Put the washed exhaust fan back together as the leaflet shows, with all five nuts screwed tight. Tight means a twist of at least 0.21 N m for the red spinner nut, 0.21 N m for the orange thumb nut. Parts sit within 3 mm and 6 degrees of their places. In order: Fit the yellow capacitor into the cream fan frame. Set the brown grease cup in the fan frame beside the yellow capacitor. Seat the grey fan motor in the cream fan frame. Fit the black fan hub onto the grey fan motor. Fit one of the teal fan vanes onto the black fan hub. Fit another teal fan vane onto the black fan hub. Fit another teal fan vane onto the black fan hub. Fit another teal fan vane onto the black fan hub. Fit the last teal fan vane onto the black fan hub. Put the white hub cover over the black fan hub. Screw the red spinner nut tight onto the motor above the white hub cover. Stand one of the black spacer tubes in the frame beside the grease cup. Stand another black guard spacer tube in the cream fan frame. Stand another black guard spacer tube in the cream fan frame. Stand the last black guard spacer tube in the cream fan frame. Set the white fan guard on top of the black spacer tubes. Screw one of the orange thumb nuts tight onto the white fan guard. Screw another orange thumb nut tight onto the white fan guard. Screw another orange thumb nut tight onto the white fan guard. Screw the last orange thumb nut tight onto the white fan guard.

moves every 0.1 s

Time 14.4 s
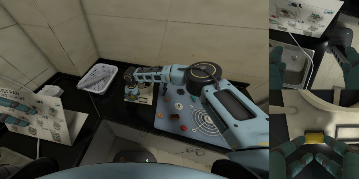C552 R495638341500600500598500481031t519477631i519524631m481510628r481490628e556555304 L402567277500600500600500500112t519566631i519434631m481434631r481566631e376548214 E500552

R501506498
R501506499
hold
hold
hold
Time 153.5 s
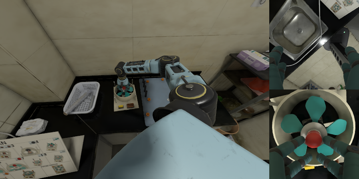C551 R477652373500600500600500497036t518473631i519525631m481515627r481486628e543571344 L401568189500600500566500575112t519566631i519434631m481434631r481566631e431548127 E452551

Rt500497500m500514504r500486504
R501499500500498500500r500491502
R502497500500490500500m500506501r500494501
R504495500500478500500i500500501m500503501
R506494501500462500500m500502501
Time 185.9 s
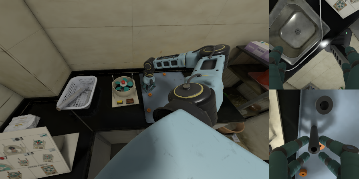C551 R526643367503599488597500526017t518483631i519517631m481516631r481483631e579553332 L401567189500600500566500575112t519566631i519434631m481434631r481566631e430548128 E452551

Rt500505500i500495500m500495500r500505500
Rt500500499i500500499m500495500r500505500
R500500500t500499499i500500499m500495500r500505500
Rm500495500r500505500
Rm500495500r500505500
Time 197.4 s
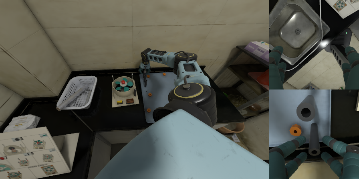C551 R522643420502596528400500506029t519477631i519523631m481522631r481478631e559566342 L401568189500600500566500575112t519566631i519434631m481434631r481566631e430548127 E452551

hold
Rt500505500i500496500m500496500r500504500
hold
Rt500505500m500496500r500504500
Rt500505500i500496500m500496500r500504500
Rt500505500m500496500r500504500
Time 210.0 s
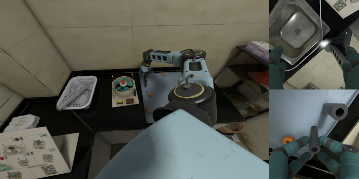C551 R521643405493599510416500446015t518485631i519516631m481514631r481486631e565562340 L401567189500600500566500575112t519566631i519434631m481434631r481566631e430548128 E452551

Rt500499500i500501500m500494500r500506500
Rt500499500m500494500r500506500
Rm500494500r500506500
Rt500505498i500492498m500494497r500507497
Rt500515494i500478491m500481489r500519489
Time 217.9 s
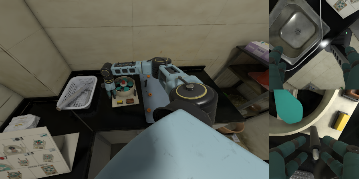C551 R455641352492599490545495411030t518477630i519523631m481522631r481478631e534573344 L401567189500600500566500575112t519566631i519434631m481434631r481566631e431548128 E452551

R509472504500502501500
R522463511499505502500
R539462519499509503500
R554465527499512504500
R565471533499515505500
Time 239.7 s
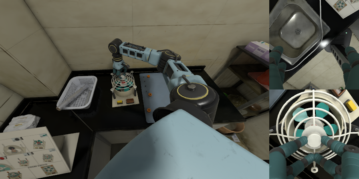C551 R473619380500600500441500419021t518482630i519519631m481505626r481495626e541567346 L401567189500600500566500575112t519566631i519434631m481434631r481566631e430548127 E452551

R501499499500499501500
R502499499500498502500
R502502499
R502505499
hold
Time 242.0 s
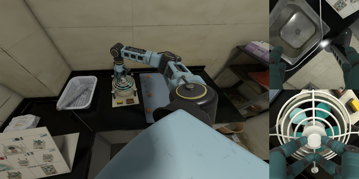C551 R473625380499600500441499420021t518482630i519519631m481505626r481495626e542569345 L401567189500600500566500575112t519566631i519434631m481434631r481566631e430548127 E452551

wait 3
Rt500512496i500479492m500489494r500511494
Rt501500500i500501500m500499500r500499500
Rt500498500i500502500m500502500r500498500
Rt500496500i500504500m500504500r500496500
Rt500492500i500507500m500513502r500489502
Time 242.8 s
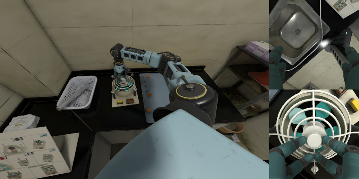C551 R473626380499600500441499420028t518478630i519523631m481508627r481491627e542569345 L401567189500600500566500575112t519566631i519434631m481434631r481566631e430548128 E452551

Rt500492500i500507500m500515503r500486503
Rt500497500i500503500m500514503r500487503
Rm500510502r500490502
R502495499t500501501
R502486499500501500500m500504501r500496501
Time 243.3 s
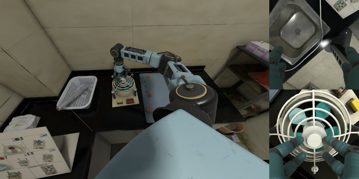C551 R473625380499600500441499420038t518473631i519527631m481524630r481476630e542569345 L401567189500600500566500575112t519566631i519434631m481434631r481566631e430548128 E452551

R507480494500508501500
R515479486501519501500
R526484475501533501500
R535491466502545501500
R542498460502553501500
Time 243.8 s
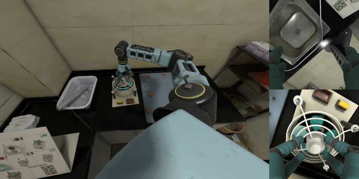C551 R482618371497600504413500451038t518473631i519527631m481526631r481474631e553565344 L401567188500600500566500575112t519566631i519434631m481434631r481566631e430548127 E452551

R545504456502557501500
R545508454501559501500
R545511454501560500500
R546513454501561499500
R546516454501561498500
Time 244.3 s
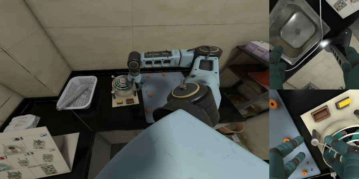C551 R500621355501600509404499529038t518473631i519527631m481526631r481474631e573555336 L401567189500600500566500575112t519566631i519434631m481434631r481566631e430548128 E452551

R546518454501561498500
R546520455501560498500
R546523455501560497500e520480482
R545527456500560497500
R541530459500555497500
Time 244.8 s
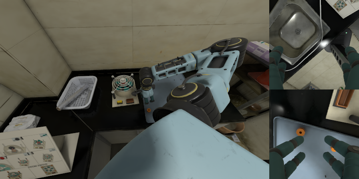C551 R522632334512599504473499596038t518473631i519527631m481526631r481474631e583545328 L401567189500600500566500575112t519566631i519434631m481434631r481566631e430548128 E452551

R535533465499547498500
R526532475499534498500
R515528486499519499500
R506520494499508499500
R502511498
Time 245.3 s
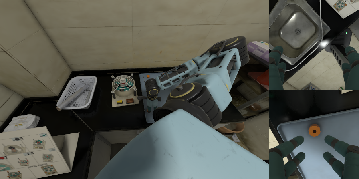C551 R530644325515599498511500599038t518473631i519527631m481526631r481474631e584545327 L401567189500600500566500575112t519566631i519434631m481434631r481566631e430548128 E452551

hold
hold
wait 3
R500500500
R499500500
hold
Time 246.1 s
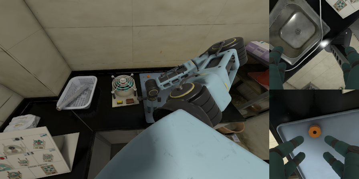C551 R530645325515599498511500599038t518473631i519527631m481526631r481474631e583546328 L401567189500600500566500575112t519566631i519434631m481434631r481566631e430548128 E452551

R500500500
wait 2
R500502501501496500500
R500504502501491500500
R500506502500487500500
R501508502500487500500
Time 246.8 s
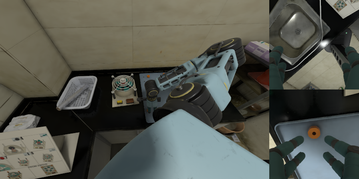C551 R530646326515599500503500600038t518473631i519527631m481526631r481474631e583546328 L401567189500600500566500575112t519566631i519434631m481434631r481566631e430548128 E452551

R501514501500491500500
R501520500
R500518500
R500513500
hold
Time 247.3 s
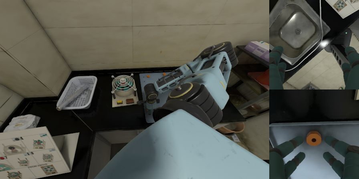C551 R530653326515599501495500600038t518473631i519527631m481526631r481474631e581551330 L401567189500600500566500575112t519566631i519434631m481434631r481566631e430548128 E452551

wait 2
R501500500
hold
Rt500507500i500494500m500494500r500506500
Rt500512500i500488500m500488500r500512500
Rt500504500i500496500m500497500r500503500
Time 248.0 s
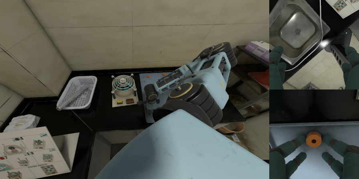C551 R530654326515599501495500600027t518479632i519522631m481521631r481479631e581551331 L401567189500600500566500575112t519566631i519434631m481434631r481566631e430548128 E452551

Rt500508497i500488496m500488496r500512496
Rt500516493i500475489m500477490r500523490
Rt500524488i500464480m500466481r500534481
R500498499500499500500t500523488i500464480r500526484
R499490500500497500500t500524489i500463480m500479487r500521487
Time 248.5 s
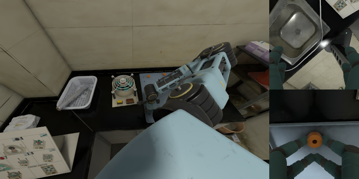C551 R530653326515599501495500600019t518484630i519519631m481505626r481495626e581551331 L401567189500600500566500575112t519566631i519434631m481434631r481566631e430548128 E452551

R496480501500493500500i500463479
R488473504500480500500
R479470505500466500500
R471471508500452500500
R467473510500444500500
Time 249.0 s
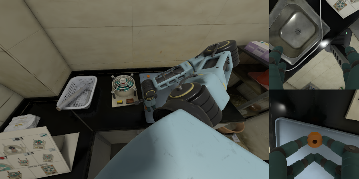C551 R524643328514599506460500592019t518484630i519519631m481505626r481495626e581549330 L401567189500600500566500575112t519566631i519434631m481434631r481566631e430548128 E452551

R465475511500440500500
R464477512500438500500
R464479511500438500500
R464481512500438500500
R464482512500438500500
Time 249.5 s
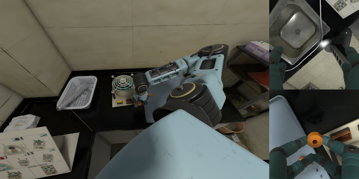C551 R508633333504599514403500523019t518484630i519519631m481505626r481495626e577553333 L401567189500600500566500575112t519566631i519434631m481434631r481566631e430548128 E452551

R464483512500438500500
R464484512500438501500
R464485512500438501500
R464485512501438501500
R464486512501438501500e479509511
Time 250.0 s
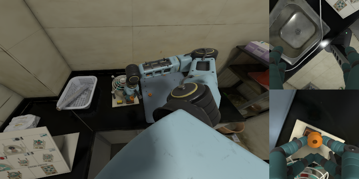C551 R491626339491599511424500435019t518484630i519519631m481505626r481495626e572559337 L401567189500600500566500575112t519566631i519434631m481434631r481566631e430548128 E452551

R464487512501438501500e477510511
R464488512500438501500
R464489512500438501500
R464490513501438501500
R463491513501438501500
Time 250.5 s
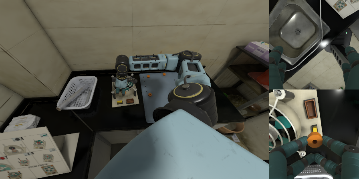C551 R475621344485599498508499400019t518484630i519519631m481505626r481495626e559565342 L401568189500600500566500575112t519566631i519434631m481434631r481566631e430548128 E452551

R463493512501439501500
R465496511501441501500
R468499510501445501500e456506506
R473504508501454501500
R479509506501464501500
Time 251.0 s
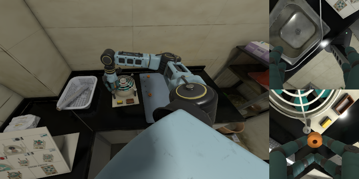C551 R460620349491599487581499441019t518484630i519519631m481505626r481495626e541569345 L401567189500600500566500575112t519566631i519434631m481434631r481566631e431548128 E452551

R488515504501477501500t500522490i500462478m500479486
R495519502
R500515500
hold
R501502500501500500500
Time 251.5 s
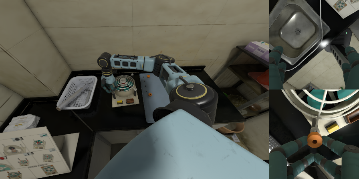C551 R457626349494599486591500459019t518484630i519519631m481505626r481495626e536571345 L401567189500600500566500575112t519566631i519434631m481434631r481566631e431548127 E452551

R501500500
hold
hold
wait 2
R502499499
hold
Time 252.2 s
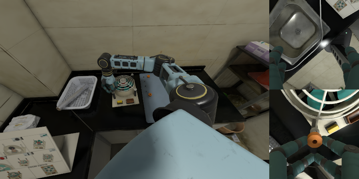C551 R457626350494599486591500459019t518484630i519519631m481505626r481495626e536571345 L401567189500600500566500575112t519566631i519434631m481434631r481566631e431548128 E452551

hold
hold
R501502500
R501504500
R501505500
R501504499
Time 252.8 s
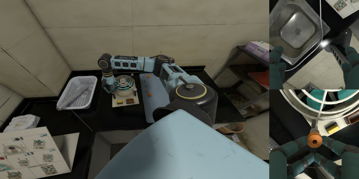C551 R457627350494599486591500459019t518484630i519519631m481505626r481495626e536572345 L401567189500600500566500575112t519566631i519434631m481434631r481566631e431548128 E452551

R501504499
R501504499
R501504500
R501504500
hold
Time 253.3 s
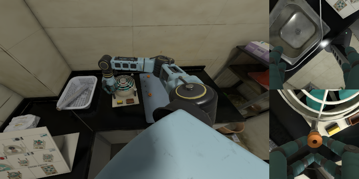C551 R457629350494599486591500459019t518484630i519519631m481505626r481495626e536572344 L401567189500600500566500575112t519566631i519434631m481434631r481566631e431548128 E452551

hold
hold
hold
R501503500t500522491i500462477
R501505500
R501505500
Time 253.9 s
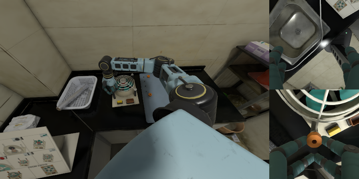C551 R457631350494599486591500459019t518483630i519518630m481505626r481495626e536573344 L401567189500600500566500575112t519566631i519434631m481434631r481566631e431548128 E452551

hold
Ri500464479m500480488r500520488
hold
Rt500522491i500466480r500519489
R500501499500502500500t500521491m500481488r500518489
R499501499500511500500i500467481m500482489
